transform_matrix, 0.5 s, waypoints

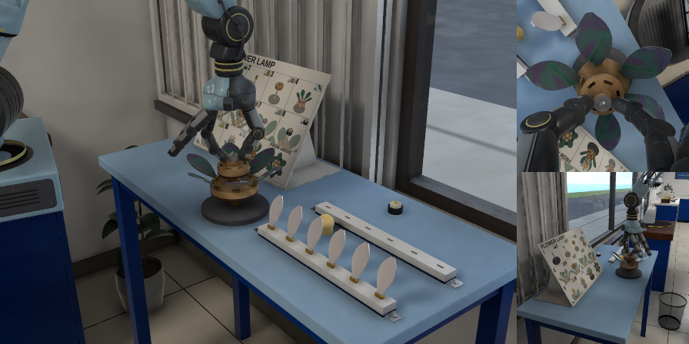R 546 1 147, -1 0 -100, -90 43 1, 23, tips 0 -25 176, 30 125 157, 0 21 178, -30 124 157. Base. Camera 133 -1178 640, 34 85 -40, 92 -38 -3
matrix: -0.435 -0.900 -0.009 0.546 -0.901 0.435 0.003 0.001 0.001 0.009 -1.000 0.147; gripper: 0.023; thumb: 0.000 -0.025 0.176; index: 0.030 0.125 0.157; middle: 0.000 0.021 0.178; ring: -0.030 0.124 0.157
base: 0.000 0.000 0.000

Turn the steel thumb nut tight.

matrix: -0.983 -0.184 -0.005 0.546 -0.184 0.983 0.006 0.001 0.004 0.006 -1.000 0.147; gripper: 0.006; thumb: 0.000 -0.014 0.173; index: 0.030 0.116 0.164; middle: 0.000 0.009 0.174; ring: -0.030 0.115 0.164
